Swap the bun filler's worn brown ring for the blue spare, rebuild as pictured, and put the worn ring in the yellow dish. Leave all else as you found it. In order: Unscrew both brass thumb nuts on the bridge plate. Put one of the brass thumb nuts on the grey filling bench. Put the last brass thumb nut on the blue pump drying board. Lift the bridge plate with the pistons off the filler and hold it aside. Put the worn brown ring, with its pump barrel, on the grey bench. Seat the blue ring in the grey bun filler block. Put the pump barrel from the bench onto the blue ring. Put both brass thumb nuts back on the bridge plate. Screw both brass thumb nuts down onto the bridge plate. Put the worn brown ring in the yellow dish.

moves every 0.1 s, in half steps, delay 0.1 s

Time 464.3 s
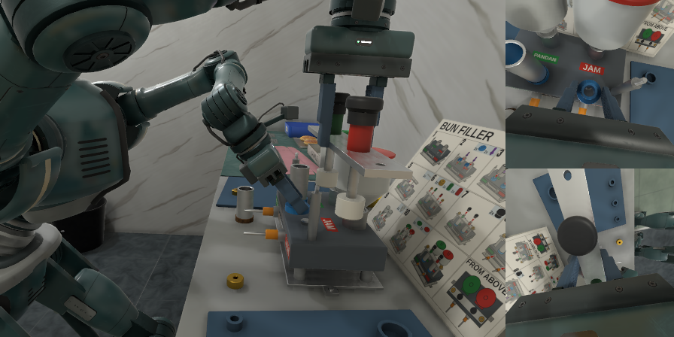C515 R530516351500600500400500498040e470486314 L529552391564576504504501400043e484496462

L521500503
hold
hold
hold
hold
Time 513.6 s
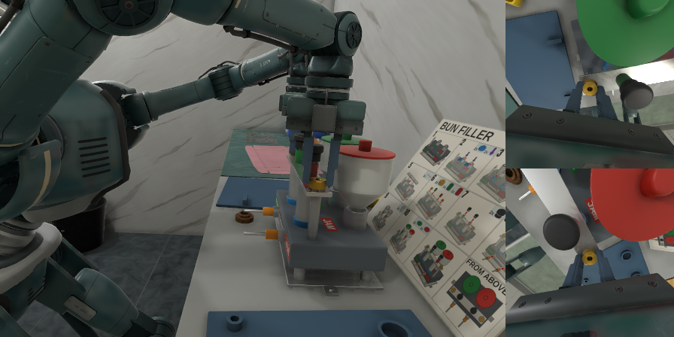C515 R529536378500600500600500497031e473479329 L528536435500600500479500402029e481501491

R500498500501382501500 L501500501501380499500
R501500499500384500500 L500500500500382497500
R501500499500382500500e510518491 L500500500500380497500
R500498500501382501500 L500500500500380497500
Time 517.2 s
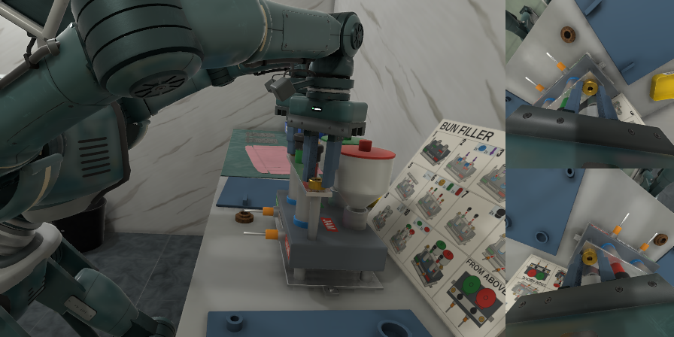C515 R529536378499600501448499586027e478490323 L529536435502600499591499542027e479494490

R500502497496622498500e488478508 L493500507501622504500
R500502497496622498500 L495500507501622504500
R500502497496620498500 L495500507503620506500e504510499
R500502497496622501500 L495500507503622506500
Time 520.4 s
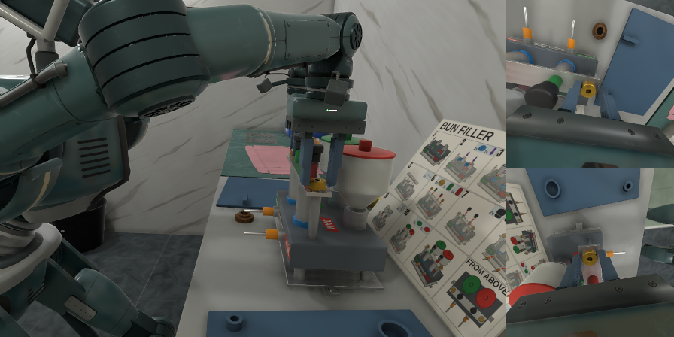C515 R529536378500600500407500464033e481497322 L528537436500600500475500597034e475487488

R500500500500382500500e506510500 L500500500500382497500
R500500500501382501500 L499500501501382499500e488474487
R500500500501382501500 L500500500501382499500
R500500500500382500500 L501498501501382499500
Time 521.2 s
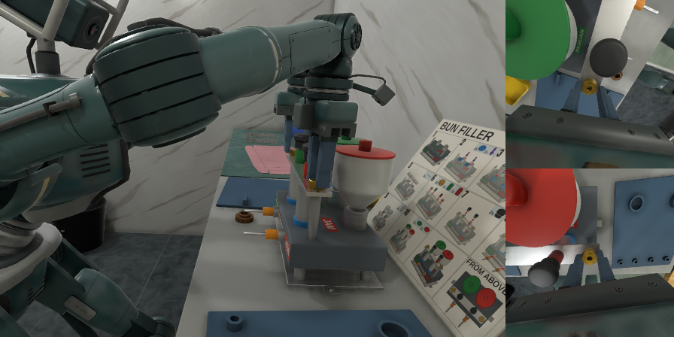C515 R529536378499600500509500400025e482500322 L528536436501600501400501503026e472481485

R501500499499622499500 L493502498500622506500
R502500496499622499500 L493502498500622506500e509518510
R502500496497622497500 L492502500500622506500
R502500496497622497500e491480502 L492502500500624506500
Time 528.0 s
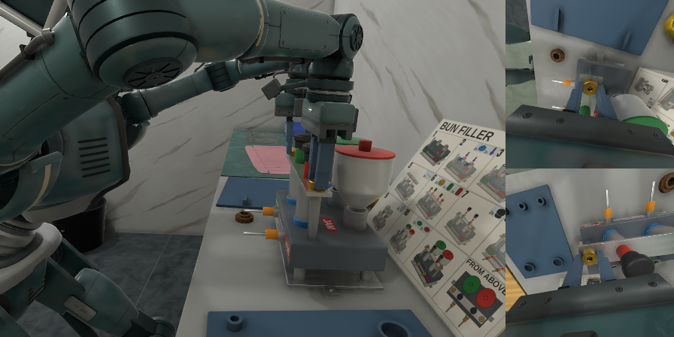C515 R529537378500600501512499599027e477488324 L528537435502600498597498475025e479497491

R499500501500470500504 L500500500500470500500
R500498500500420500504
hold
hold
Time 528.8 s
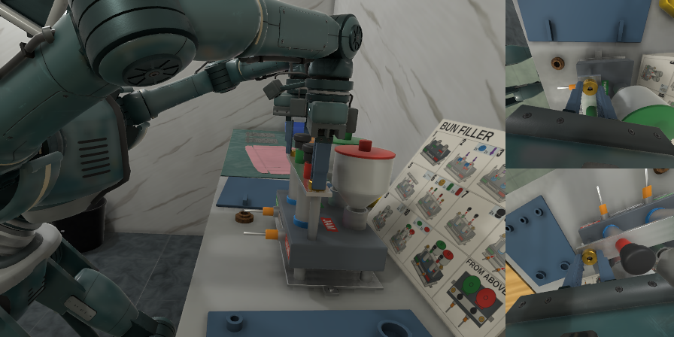C515 R530537378500600501510499600025e477489324 L528537435501600498593498463025e480498491

L500500500500568500500
L500500500500570500500
L501500499500570500500
L501500499500570500500e501502499
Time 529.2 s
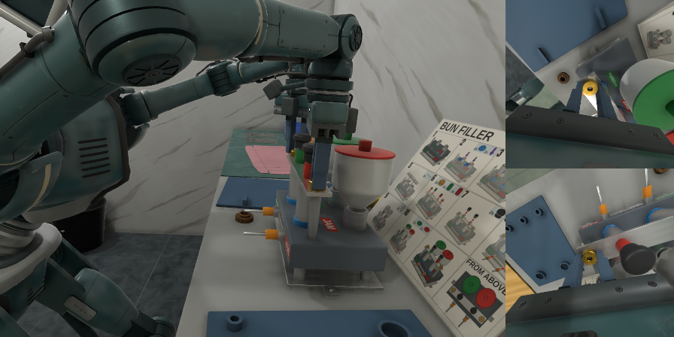C515 R530537378500600501510499600025e477489324 L528537435501600498562498422025e481500491

L503500497500568500500
L503500497500568500500
L503500497500570500500
L503500497501570499500
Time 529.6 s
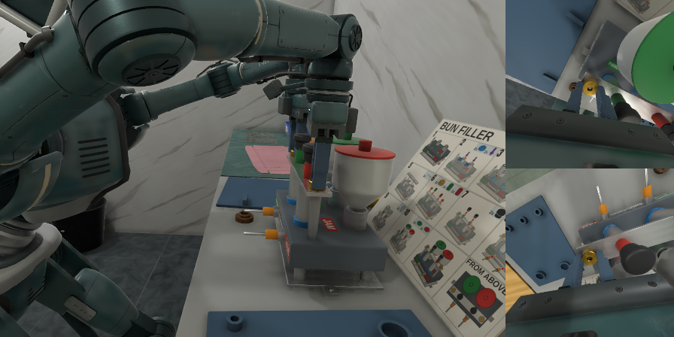C515 R530537378500600501510499600025e477489324 L528537435501600498515498401025e481501491

L503500495501570499500
L503500495501570499500
L503500495499566499500
R500500500 L500500500500484500500
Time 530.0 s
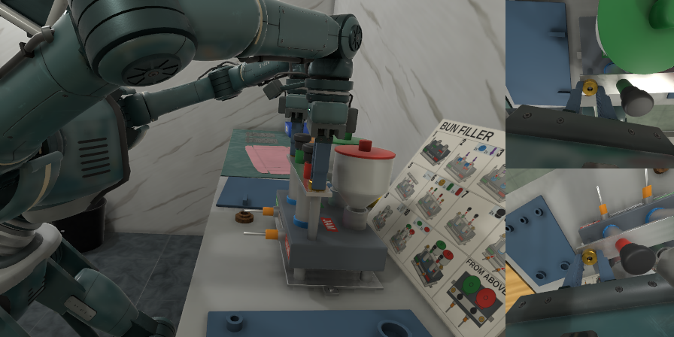C515 R530537378500600501510499600025e477489324 L528537436500600499466499406026e482503491

hold
L499500499
hold
hold
R501500499500518500500 L499500499500518500500
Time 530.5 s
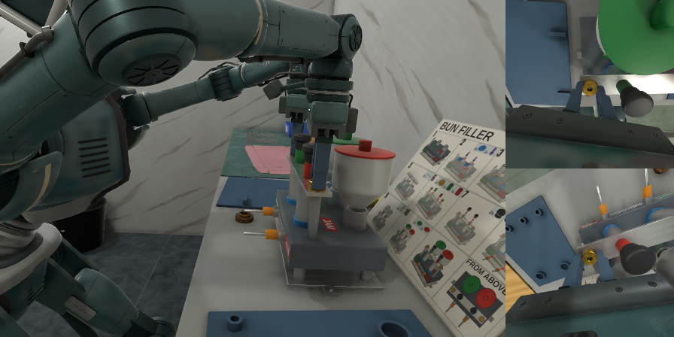C515 R530537378500600501510499600025e477489324 L528537435500600499478499402025e482503491

R500500500500534500500 L499500499500534500500
R500500500500526500500 L501500499499526501500
R499500499500510500500 L501500499500514500500
hold
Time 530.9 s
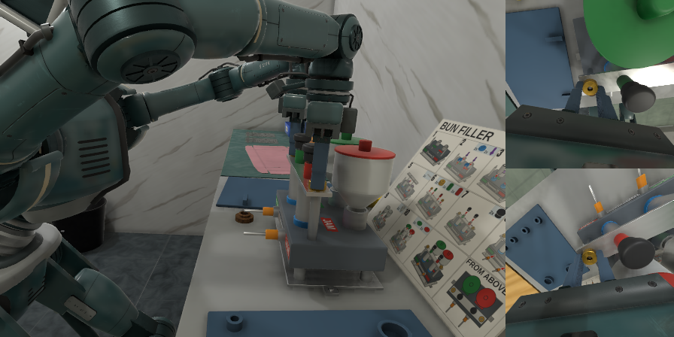C515 R530537378500600501526499597025e477488324 L528537436500600499464499407026e482503491

L500500497499504499500
hold
hold
R500500500500532500492 L500500497500520500490
R500500500500560500500 L500500497500536500500
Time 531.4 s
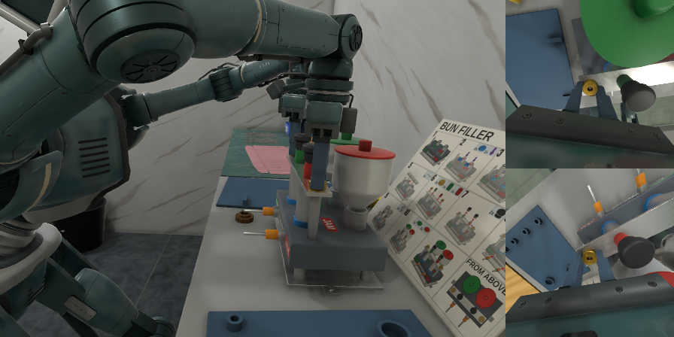C515 R530537378500600501529499596025e477488324 L528537436500600499462499408026e482503491

R500500500500546500500 L500500497499530501500
hold
hold
R500500500500504500511 L499500499500506500510
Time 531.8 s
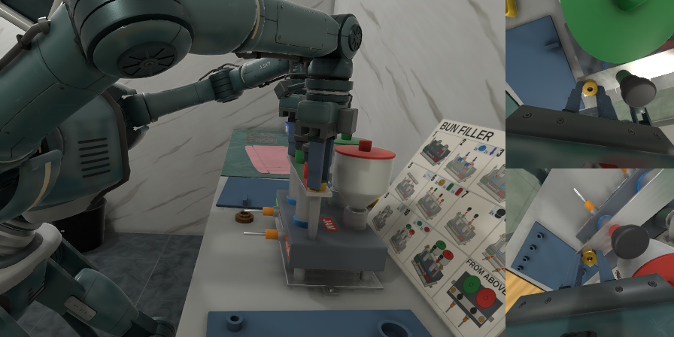C515 R530537378500600501552499586025e476487324 L528537436500600499450499413026e482504491

hold
hold
R500500500 L500500500
R500498500 L500498500
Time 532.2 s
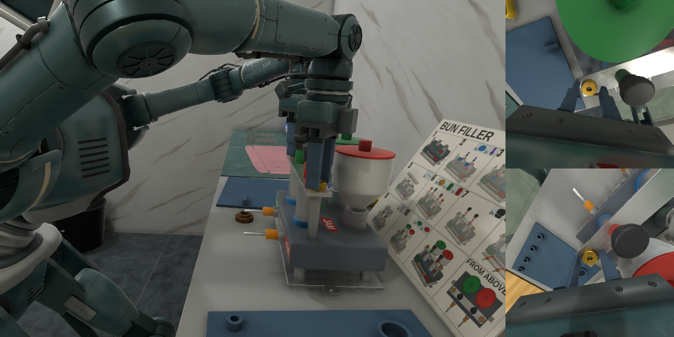C515 R530537378500600501553499585036e476487324 L528537435500600499448499415036e482504491

R500488500 L500486500
R497472497 L497474500
R488452489 L487464501
R474440477 L472460498e483464508
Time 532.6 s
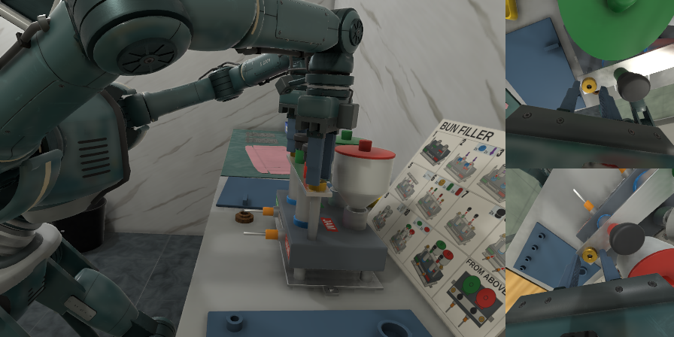C515 R529533378500600501553499585036e475485324 L527533435500600499448499415036e482501490

R453446456 L442476498e473464527
R434456438 L415498498500498497500e469480546
R426466432 L402522496498488489500e468498561
R425468431 L401538495497476479524e465502563
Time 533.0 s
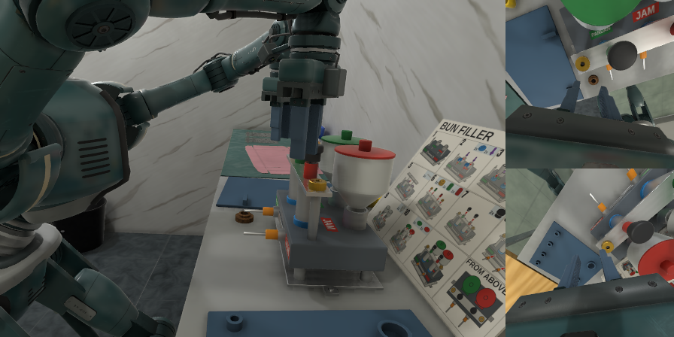C515 R518522367501600501553499585036e464481311 L513530435502600499449500414036e475497500

R429470435 L425552497495464470500e467502551
R437474441 L452560500495454461500
R454482458 L472562498494448457500
R472488474 L483560499492450459500
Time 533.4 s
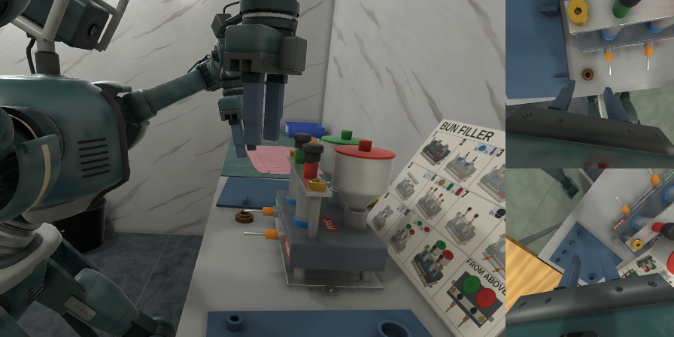C515 R503516354501600501553499585036e453483299 L498542435528596500477507403060e470496507

R488496489e486496494 L486562502492450459500
L486566502495450459500
R500500500 L489572502495458464500
L491574502494470473500
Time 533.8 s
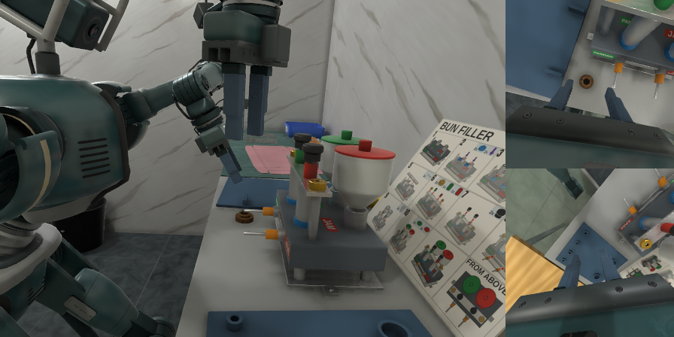C515 R500515352500600501553499585036e451482298 L495556435554584512516504401060e475497500

L494560503495482486500
R500500500 L497538500
L499518499500498500500
hold
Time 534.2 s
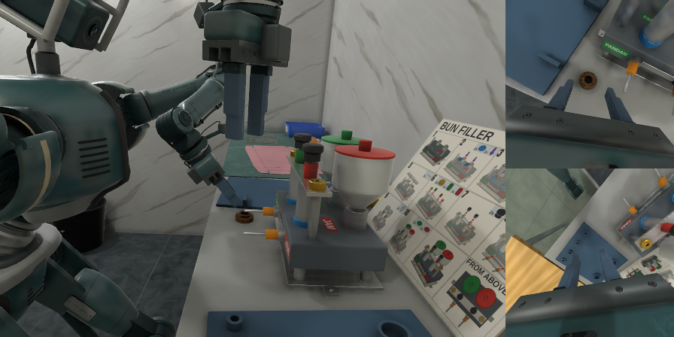C515 R500515352500600501553499585036e451482298 L494568435559579516528499404060e480501494

hold
hold
hold
L508510503
L517522507
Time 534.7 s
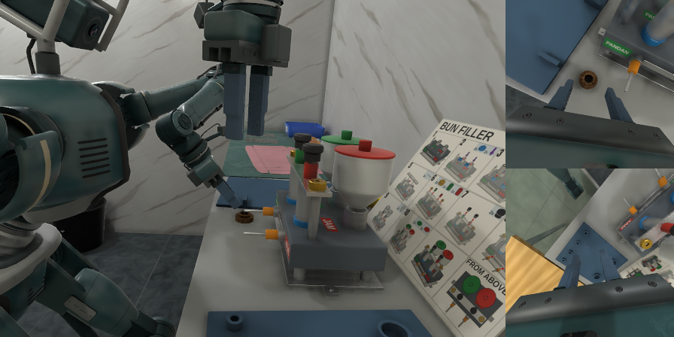C515 R500515352500600501553499585036e451482298 L494568435559579517528500404060e480502495

L525534510
L532542512
L528538510
L517524507
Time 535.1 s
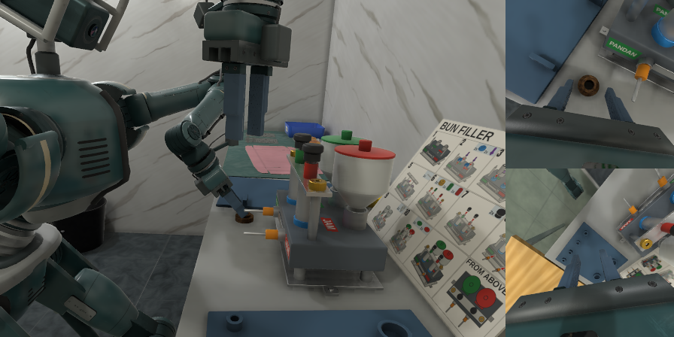C515 R500515352500600501553499585036e451482298 L500576437559579517528500404060e481507497

L507510502
hold
L500502500
L500500500500500500475
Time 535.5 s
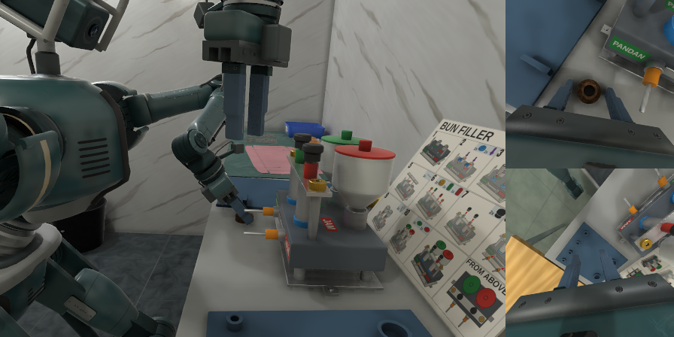C515 R500515352500600501553499585036e451482298 L502578438559579517528500404060e481508497

L500500500
hold
hold
hold
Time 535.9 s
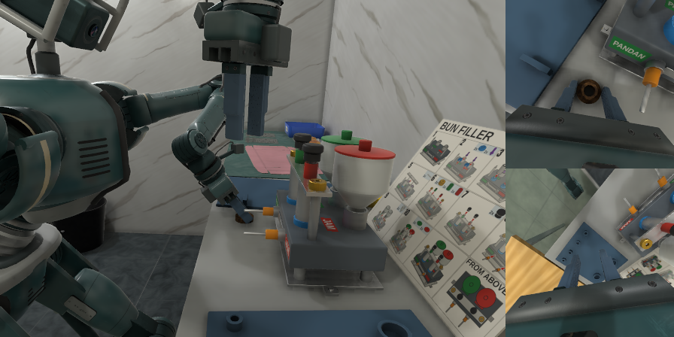C515 R500515352500600501553499585036e451482298 L502578438559579517528500404044e481508497

hold
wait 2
L497488500
L494474500e493478501
L492450500e486464505
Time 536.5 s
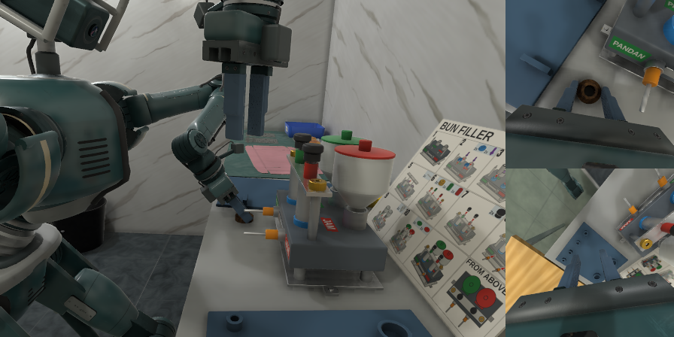C515 R500515352500600501553499585036e451482298 L501577438559579517528500404043e480506497

L489430502e477456513
L483418517
L481416536
L485436564
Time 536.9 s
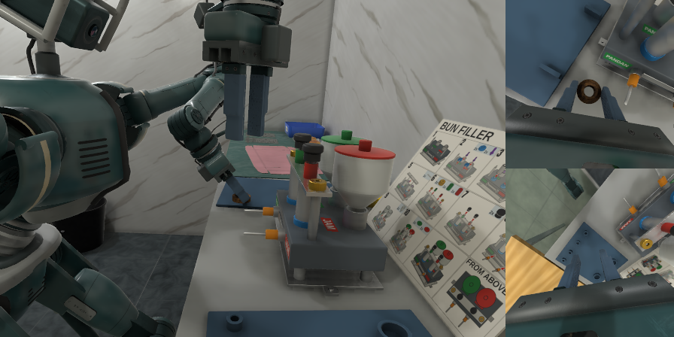C515 R500515352500600501553499585036e451482298 L498561440559579516527499404043e472497505

L494462589
L508482605501500501500
L522494606501502501500
L546502588500504500500
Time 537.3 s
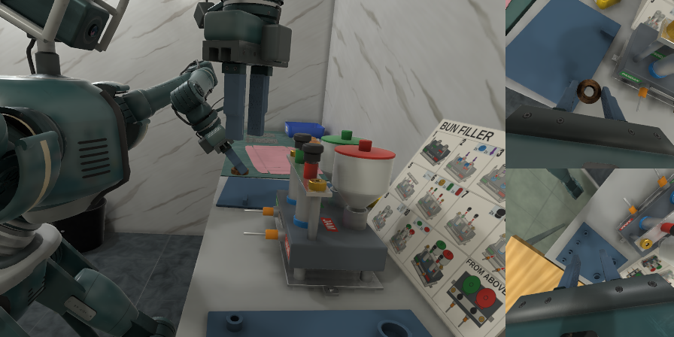C515 R500515352500600501553499585036e451482298 L498553460559579516527499404043e452504527

L574502562500508500500e456532534
L600502534503512500500e497510505
L614502513501514499500e526498484
L620502502500514500500
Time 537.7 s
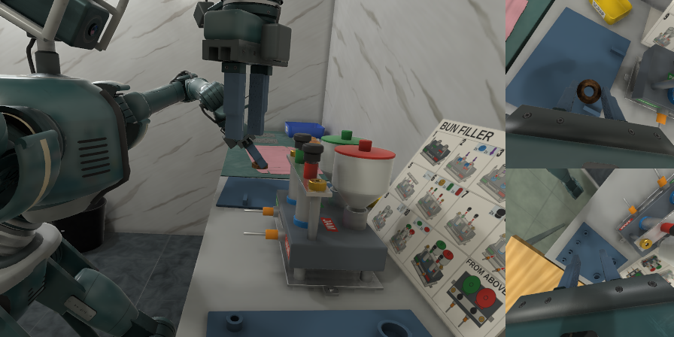C515 R500515352500600501553499585036e451482298 L516554471560579512520500402043e449508530

L623500500500514500500
L619500498500514500500
L618500497499514499500
L602500497500512497500
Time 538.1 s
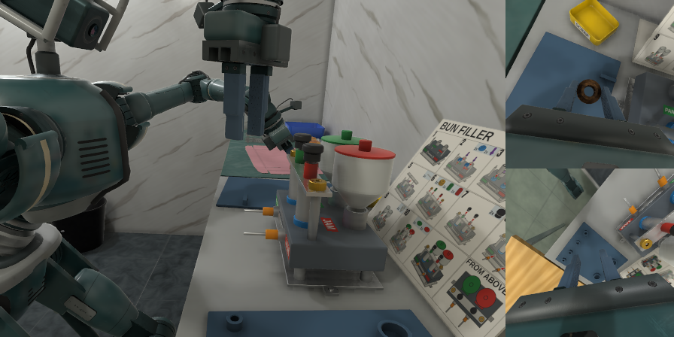C515 R500515352500600501553499585036e451482298 L543554472561579506510500400043e460508523

L585500496500510497500
L560498495499506499500
L536498495500504500500
L516500497
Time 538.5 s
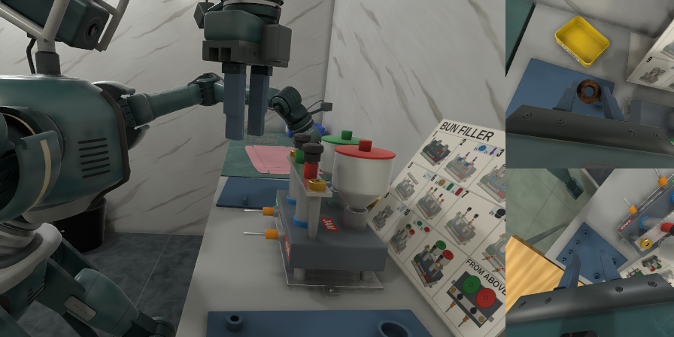C515 R500515352500600501553499585036e451482298 L559553472562579502504499400043e467509517

hold
L500500497
hold
hold
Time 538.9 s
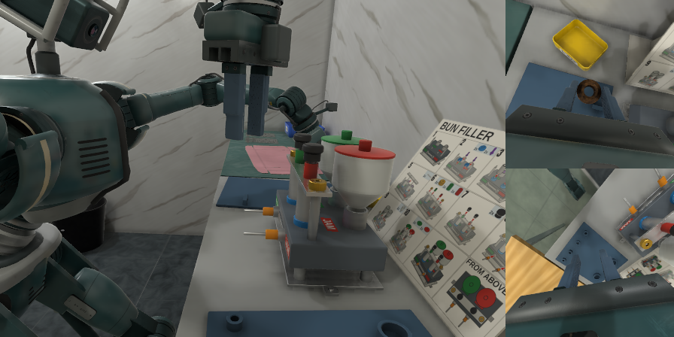C515 R500515352500600501553499585036e451482298 L560553472562579502503500400043e468509517

hold
B504500500
B516500500
B530500500
B537501500
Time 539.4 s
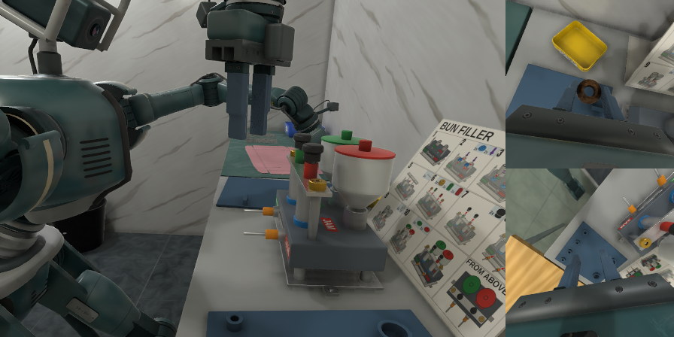C515 R504514352501600501553499585036e458482298 L564553472562578502503500400043e474509517

B530501500
B515500500
hold
hold
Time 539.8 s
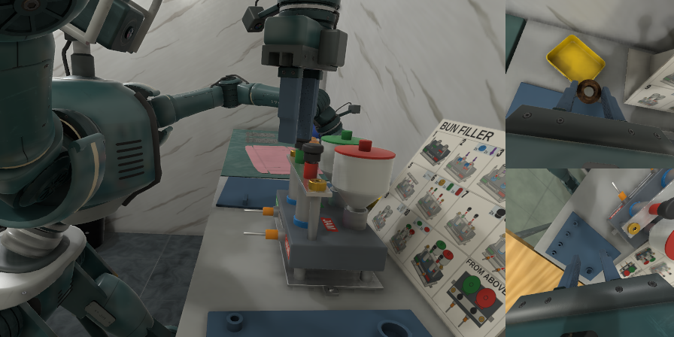C515 R516515352500600501553499585036e466482299 L576554472561579502503500400043e483509517

hold
hold
hold
hold
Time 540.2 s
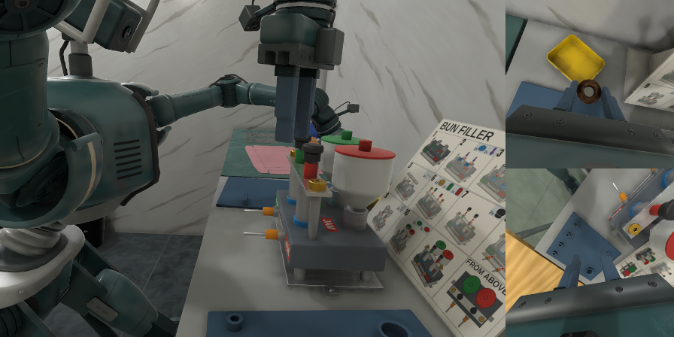C515 R515515352500600501553499585036e466482299 L575553472562579502503500400043e482509517

L508502503500502500500
L519506510500504500500
L536510519500506500500
L552514526500510500500
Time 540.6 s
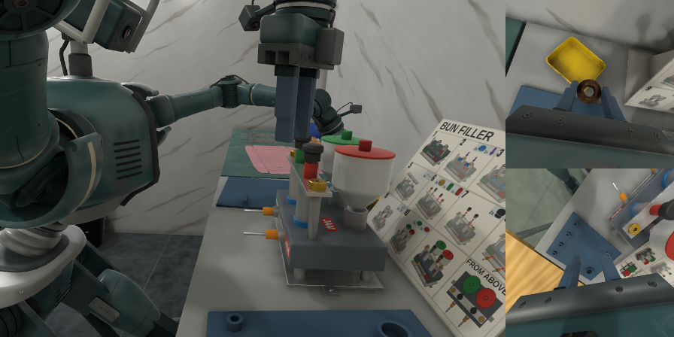C515 R515515352500600501553499585036e466482299 L579555474562579500500500400043e483510516

L568520533500514500500
L576524537500516500500
L563536532500512500500
L544552522500508500500
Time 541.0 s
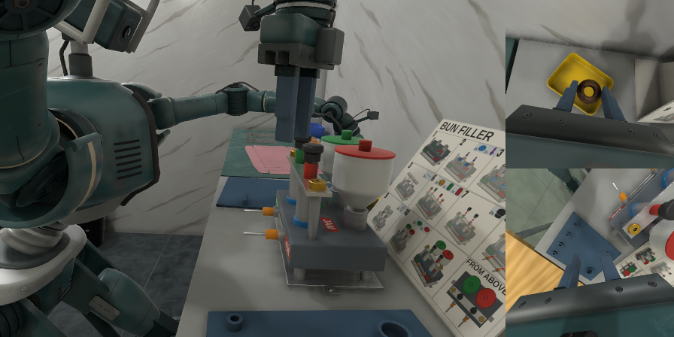C515 R515515352500600501553499585036e466482299 L594560482561579494490500400043e490516510

L525562513
L510562505
L500552500500502500500
L499536499
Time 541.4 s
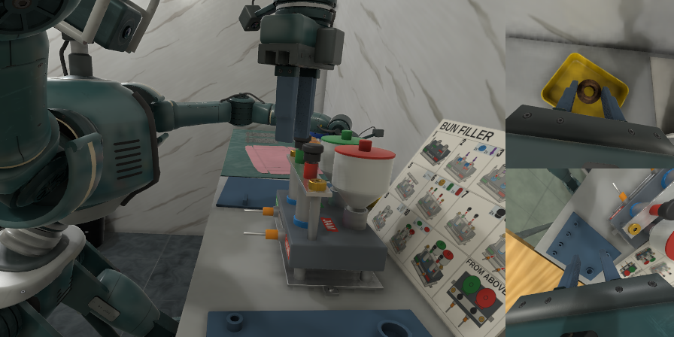C515 R515515352500600501553499585036e466482299 L597573484561579493488500401043e492523507

L499522499
L499516499500500500510
L500508500
hold
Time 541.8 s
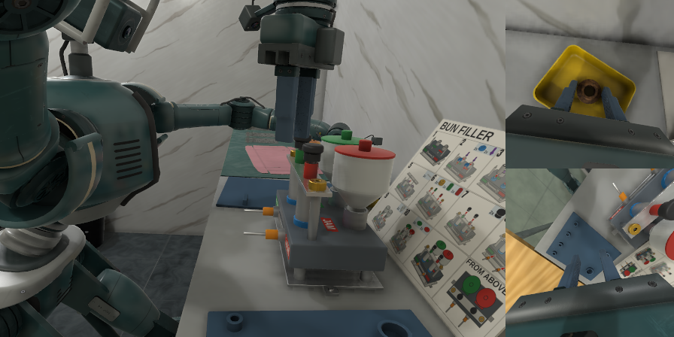C515 R515515352500600501553499585036e466482299 L597577483561579493488500401053e492525507

L500500500
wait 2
L499488501
L496472501
L493448501
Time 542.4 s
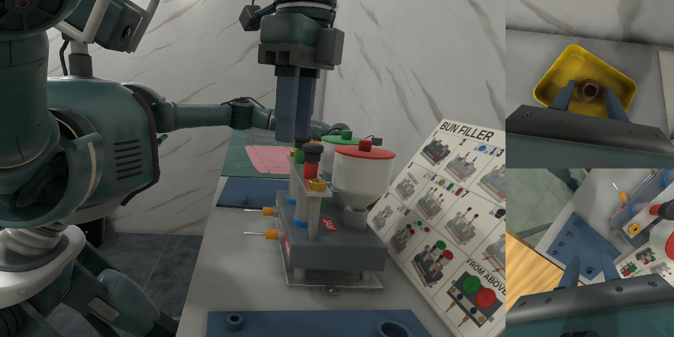C515 R515515352500600501553499585036e466482299 L597575484561579493488500401053e492523508

L490426501
L486408502
L481402503
L477400504
